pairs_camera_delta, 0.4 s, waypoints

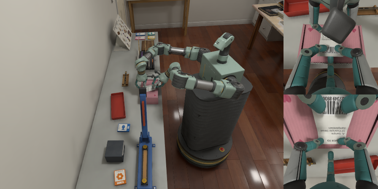R 7 -63 1624, 7 72 69, -55 60 -58, 44, tips 0 -30 147, 26 16 147, -25 15 147. L 105 -77 1598, -64 52 56, -34 -85 40, 25, tips 0 20 146, 18 -10 147, -17 -11 147. Base. Camera 1175, -7 -72 -69

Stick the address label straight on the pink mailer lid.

R: position x=+1 y=+3 z=+4 rotation rx=+0.1 ry=+0.1 rz=-0.1 grip=+1 thumb thumb_x=+0 thumb_y=+0 thumb_z=+0 index index_x=+1 index_y=+0 index_z=+0 middle middle_x=+0 middle_y=+0 middle_z=+0 | L: position x=+2 y=+0 z=+0 grip=+1 thumb thumb_x=+0 thumb_y=+0 thumb_z=+0 index index_x=-1 index_y=+0 index_z=+0 middle middle_x=-1 middle_y=+0 middle_z=+0 | base forward=+0 left=+0 turn_left=+0.0
